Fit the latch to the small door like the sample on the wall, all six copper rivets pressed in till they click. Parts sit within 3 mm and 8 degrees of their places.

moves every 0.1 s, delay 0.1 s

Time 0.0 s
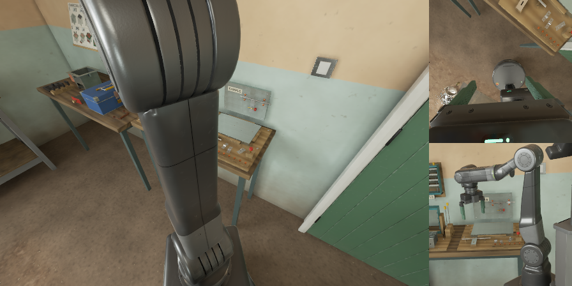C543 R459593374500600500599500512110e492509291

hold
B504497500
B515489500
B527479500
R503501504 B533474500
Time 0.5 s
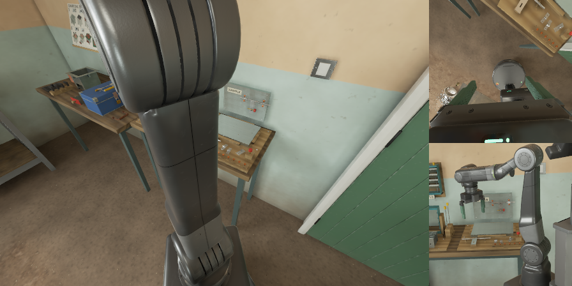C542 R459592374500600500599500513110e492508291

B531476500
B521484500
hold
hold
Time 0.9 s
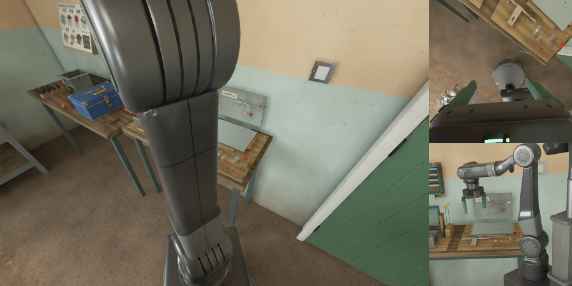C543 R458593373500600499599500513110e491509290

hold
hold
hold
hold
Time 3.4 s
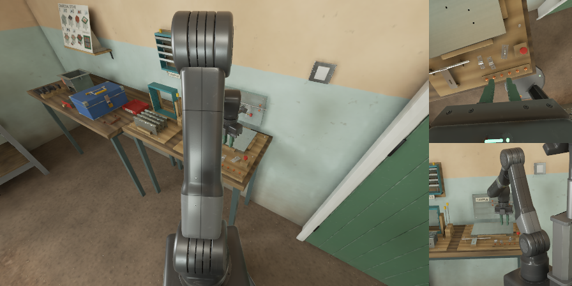C543 R524644402500600500568500427026e502523340

R523530509501510500500
R512529505
R504526501
R500519499500500499500
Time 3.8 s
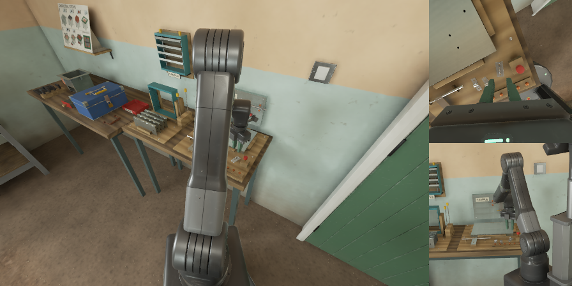C543 R532655406499600500559501419026e506529348

R499510499
R499504499
hold
hold
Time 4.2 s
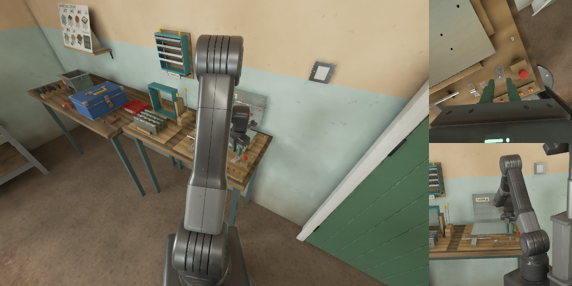C543 R532661406500600500559500419026e506532352

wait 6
R499499498
hold
hold
hold
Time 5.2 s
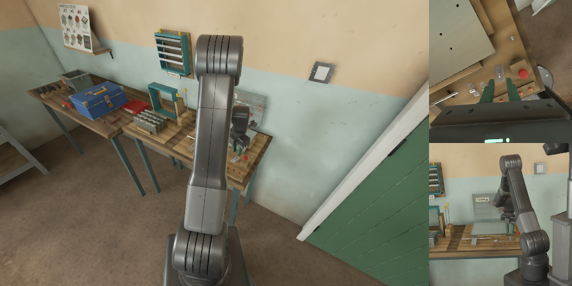C543 R532661406500600500559500419026e506531352

R500501500
R500504500500499500500
R499511500
R499517500500499500500
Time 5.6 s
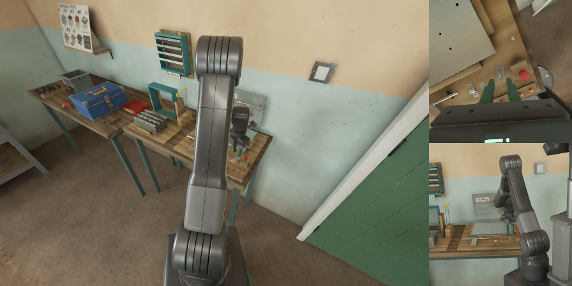C543 R532663406500600500560500420026e506532352

R499520500
R500518500
R500513499
R500507499
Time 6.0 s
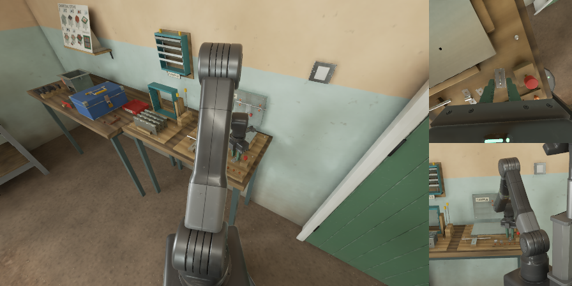C543 R532671406500600500560500420026e507536357

hold
hold
R499499499500500500474
hold
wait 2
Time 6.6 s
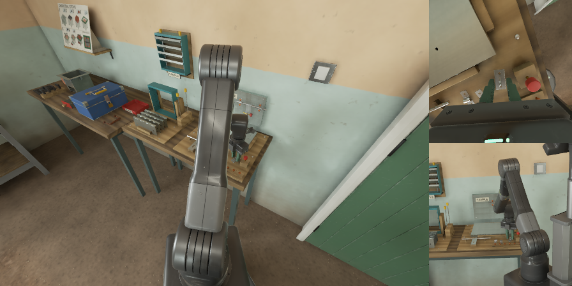C543 R532672406500600500560500420026e507538359

hold
hold
hold
hold
R500493499
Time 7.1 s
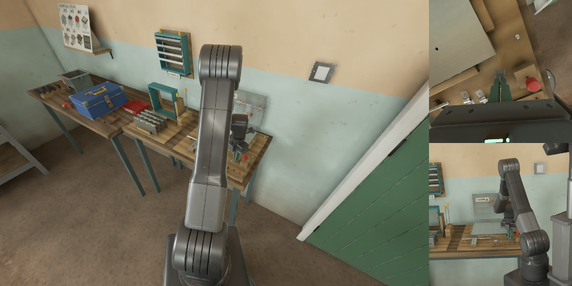C543 R532672406500600500560500420003e507538359

R500486501
R502476508500497500500
R505471518500493500500
R510477533500489500500
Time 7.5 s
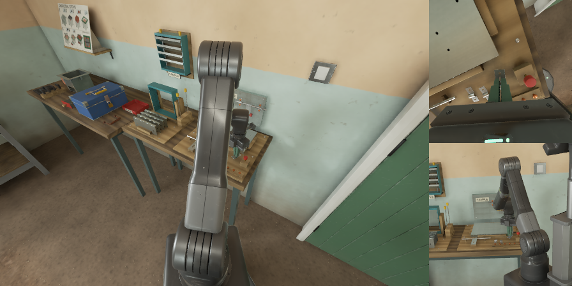C543 R533663410500600500564500423003e507535355

R513489545500486500500
R514497550500484500500
R514499549501484500500
R511501540501487500500
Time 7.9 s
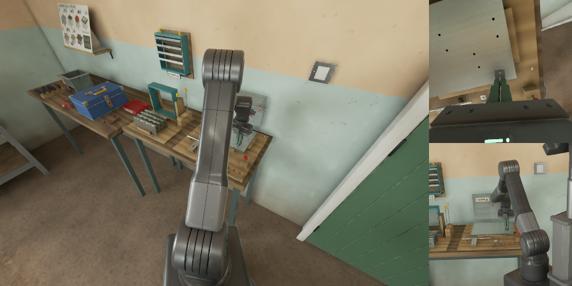C543 R538661428500600499578500437003e509541362

R508502529501490500500
R504502515
R501502504
hold
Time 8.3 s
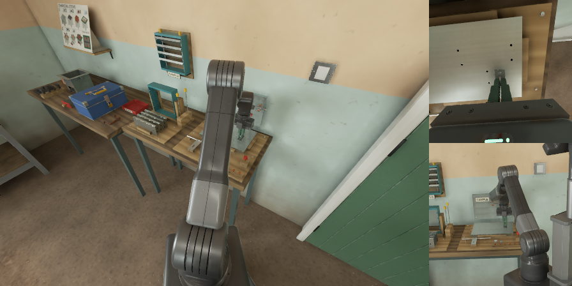C543 R541662439500600500585500447003e511549369

R499500499
hold
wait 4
R494499502500499500500
R489499505
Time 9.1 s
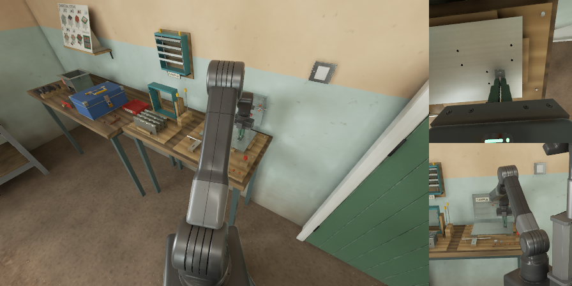C543 R541662439500600500584500446003e511550369

R484501508
R483504509
R487508506
R494510502
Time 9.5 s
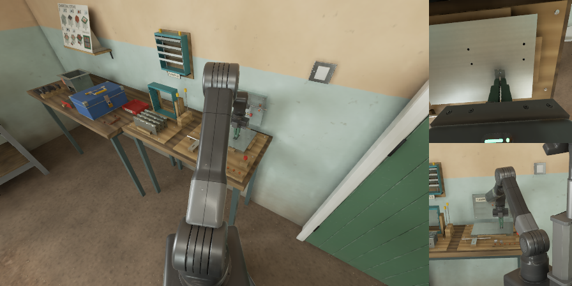C543 R535664443500600500585500447003e508551371

R499508499
R500505499500499500519
hold
R500500499
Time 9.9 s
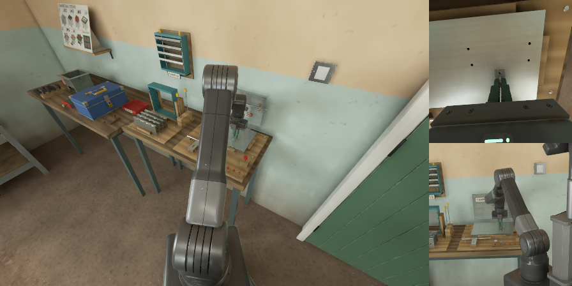C543 R534667443500600500585500448003e508554373

hold
hold
hold
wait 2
R499493499
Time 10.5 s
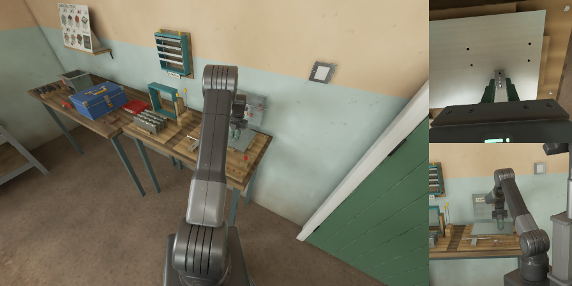C543 R534667443500600500585500448022e508554373

R499487498
R496485495
R492488490
R482493479
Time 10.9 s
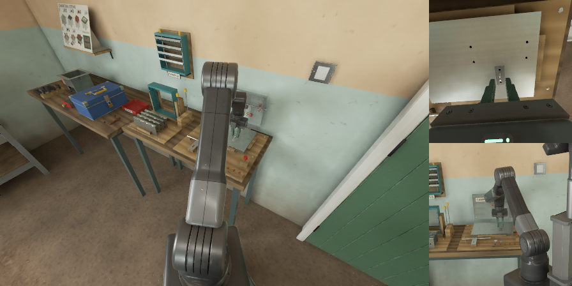C543 R533662441500600500585500448022e507550370

R473497467
R467498460
R465499458
R465499457
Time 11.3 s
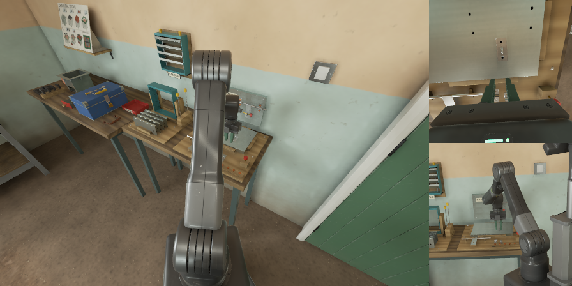C543 R520662426500600500585500448022e500539361

R465499457
R465500458
R467501459
R473503466
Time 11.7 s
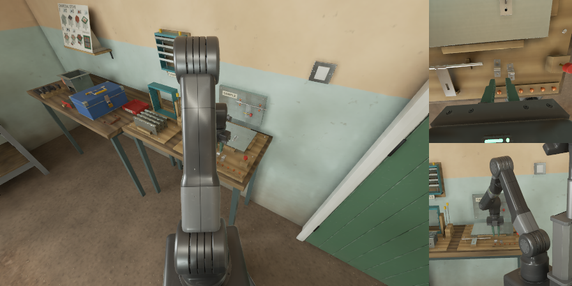C543 R505662408500600500585500448022e492531352

R480504475
R489504487
R496502495
hold
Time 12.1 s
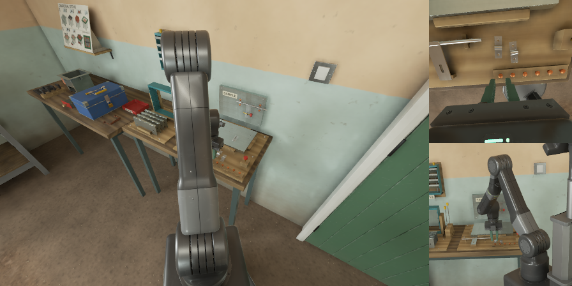C543 R500663402500600500585500448022e489529349

hold
hold
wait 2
R501502499
R501506499
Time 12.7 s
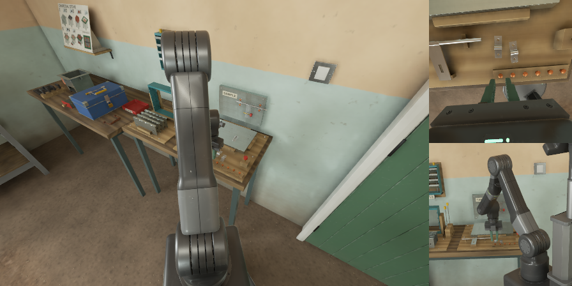C543 R500664402500600500585500448022e489529349

R501512499
R500516499
R500514499
R500508499
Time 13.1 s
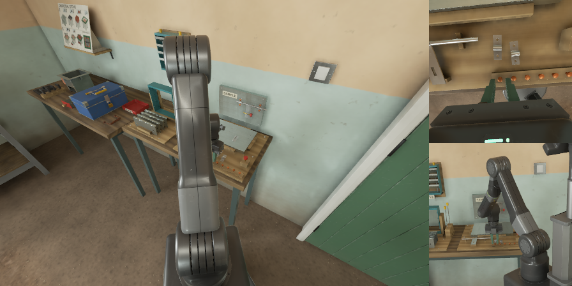C543 R500670402500600500585500448022e489533354

R500503499
hold
hold
R500499499500500500478
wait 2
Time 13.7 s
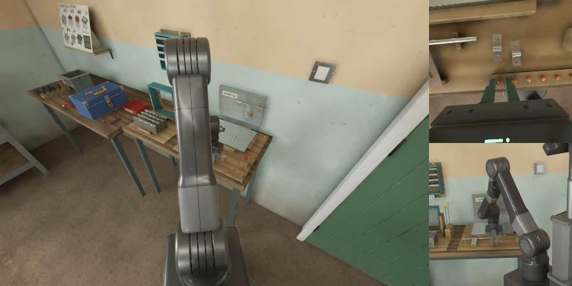C543 R500671402500600500585500448022e489533354

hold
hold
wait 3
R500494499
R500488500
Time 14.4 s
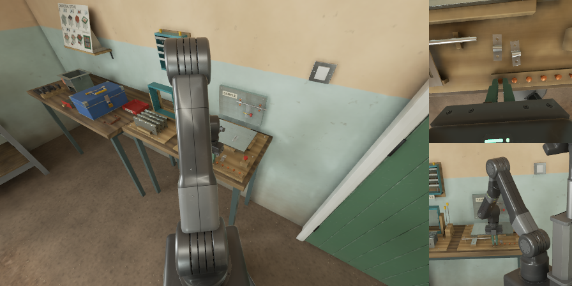C543 R500670402500600500585500448010e489533354

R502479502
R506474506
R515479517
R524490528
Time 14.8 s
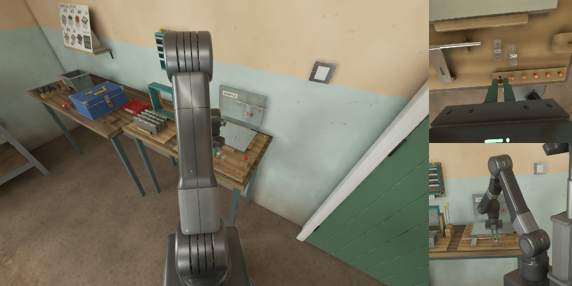C543 R503661406500600500585500448012e491529350

R530498535
R533499537
R534499538
R533499538
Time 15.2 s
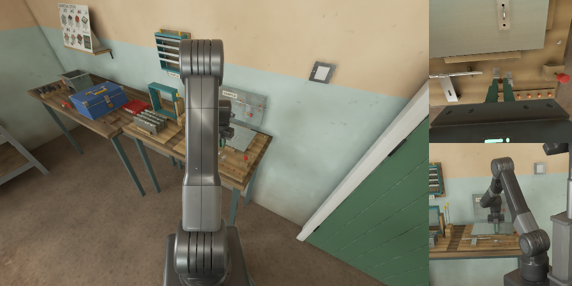C543 R515660419500600499585500448010e496534356

R532500538
R531501536501501499500
R525503529
R517504520
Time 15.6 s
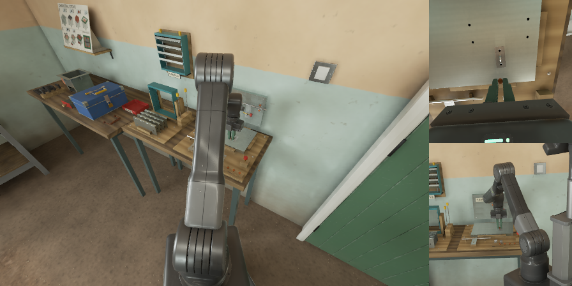C543 R529661436500600500585500447010e505546367

R509503510
hold
R499500499
hold
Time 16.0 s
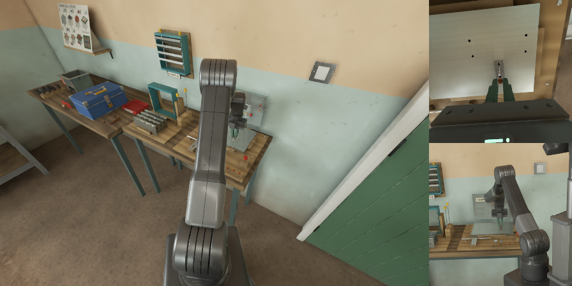C543 R532662439500600500585500447010e506548369

hold
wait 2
R499502499
R499505499
R500506499
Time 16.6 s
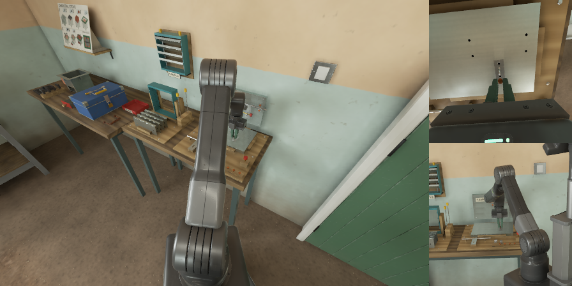C543 R532663439500600500585500447010e506549369

R500505499
R500506499
R499506499
hold
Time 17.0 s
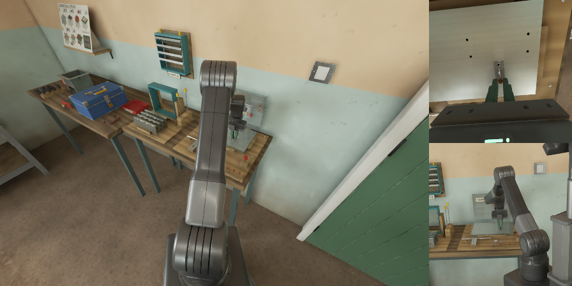C543 R532666439500600500585500447010e506550371

hold
hold
R499502499
R499505499500500500510
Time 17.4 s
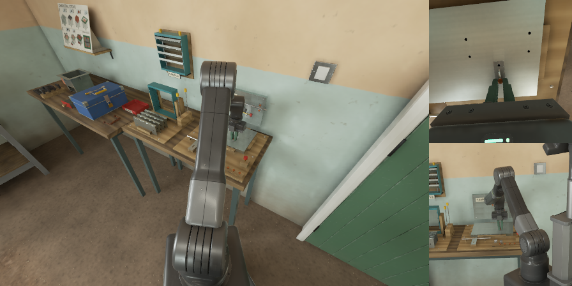C543 R532667439500600500585500447010e506551371

R500504499500500500509
R500500499
hold
hold
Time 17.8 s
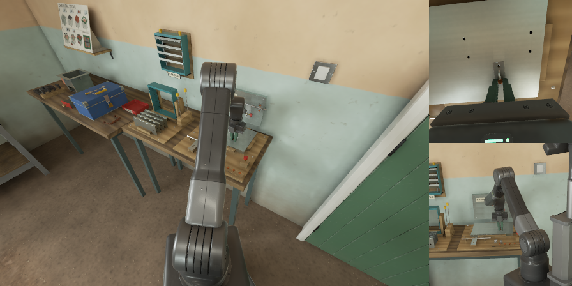C543 R532668439500600500585500447016e506551371

hold
R499498499
R499494499
R499490498500500500481
R499492498
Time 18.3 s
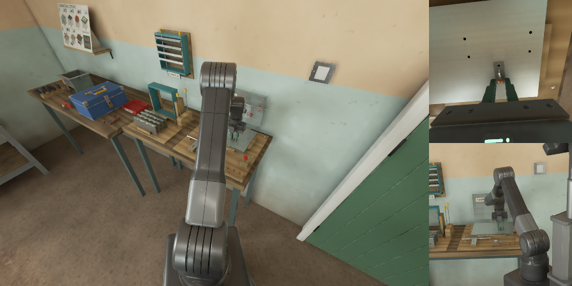C543 R532667439500600500585500447009e506550370

hold
hold
hold
R500503499
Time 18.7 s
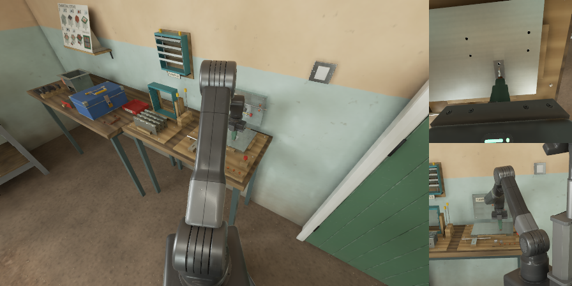C543 R532666439500600500585500447000e506550370

R500507499
R500511499
R499512499
R499516499
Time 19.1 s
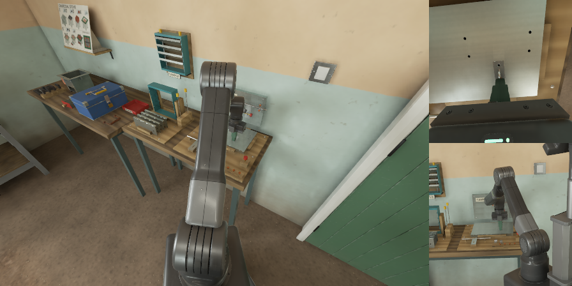C543 R532668439500600500585500447000e506551371

R499519499
hold
R499519499
hold
hold
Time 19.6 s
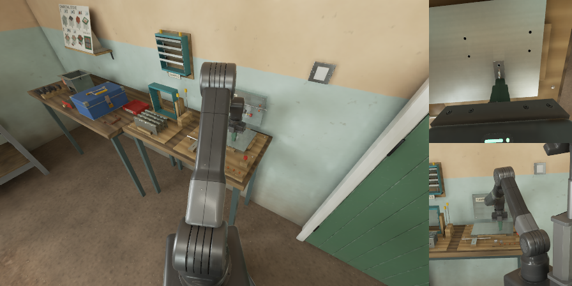C542 R532668440501600501585500447000e506551373

R499513499
R499506499
R499494498
R497482495500500501522
R492479485
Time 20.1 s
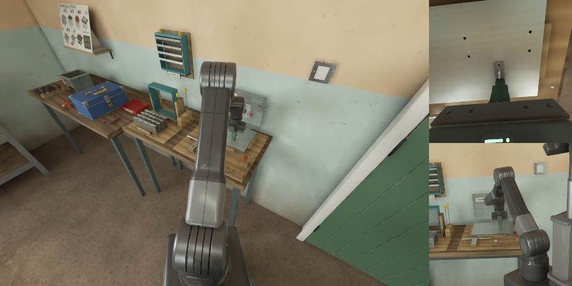C543 R532667439500600500585499447000e506551371

R485487473
R478495464
R475498458
R473499454
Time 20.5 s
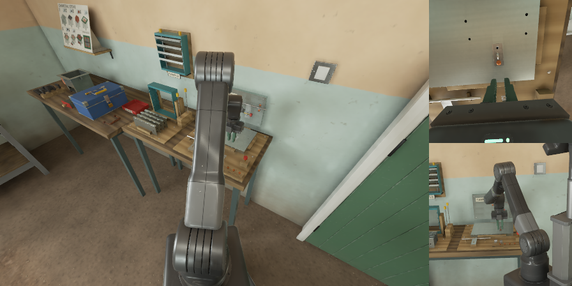C543 R526662429500600500585500447022e503541363

R473499453
R473500454
R475501457
R479502465
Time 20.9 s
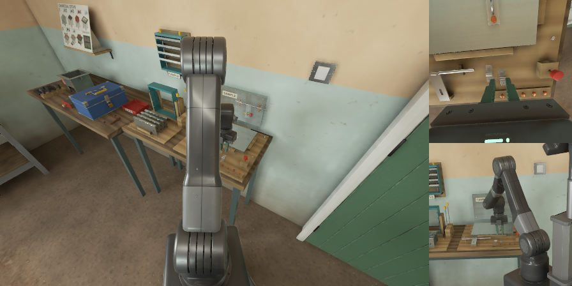C543 R514662410500600501585500447022e497532353

R485504475
R493504486
R497503495
hold
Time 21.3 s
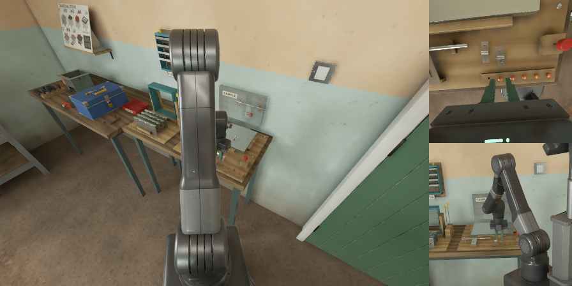C543 R508663399500600500585500447022e493528348

R500500499
hold
hold
hold
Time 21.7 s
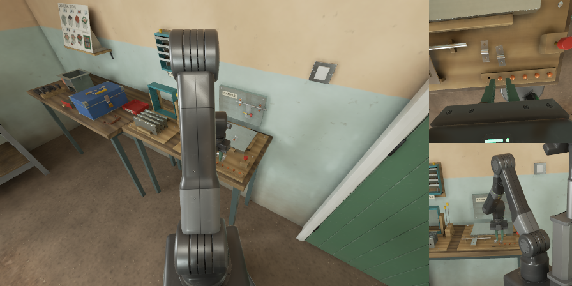C543 R508664399500600500585500447022e493528348

R500502499
R500506499
R500512499
R500516499
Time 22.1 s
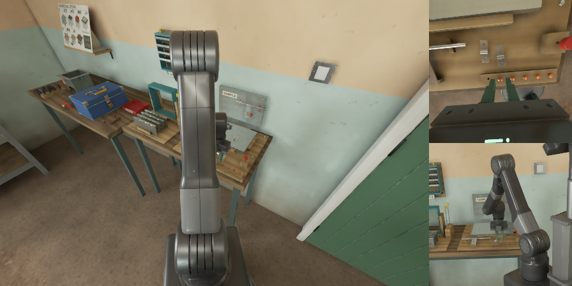C543 R508666399500600500585500447022e493529349

R500514499
R500509499
hold
hold
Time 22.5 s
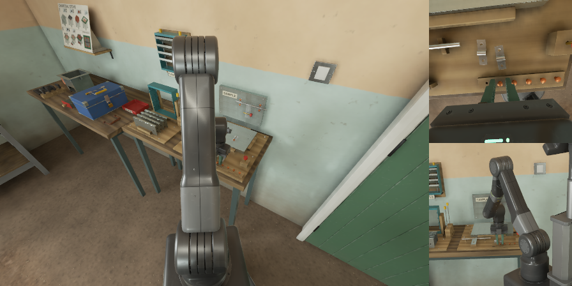C543 R508671399500600500585500447022e493532354

R500499499500499500478
hold
hold
hold
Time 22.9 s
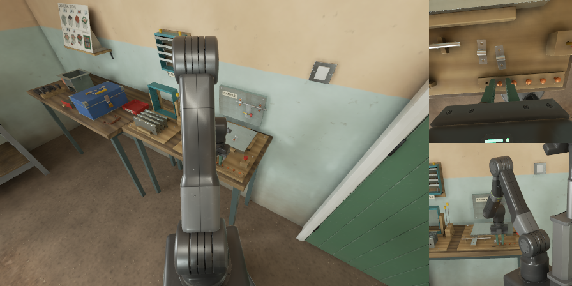C543 R508671399500600500585500448020e493532354

hold
hold
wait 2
R499495499
R500488500
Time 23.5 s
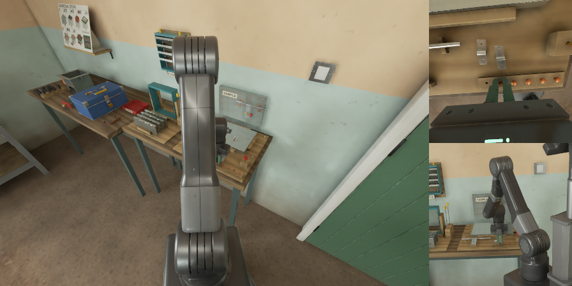C543 R508671399500600500585500448009e493532354

R501477502
R504469506
R511469516
R517475528
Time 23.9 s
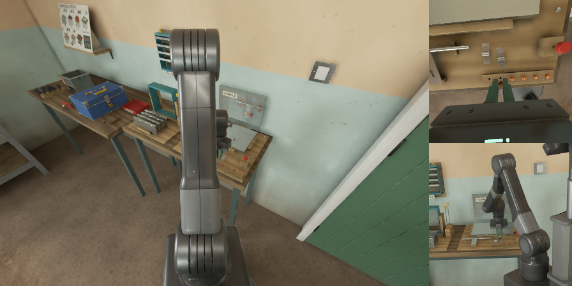C543 R509660401500600500585500448009e494528348

R522486538
R525495542
R526500542
R526500542
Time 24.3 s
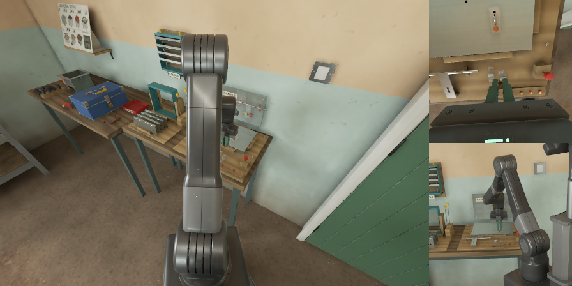C543 R519655417499600500585500448009e498531352

R526500542
R526500542
R525503542
R524507540
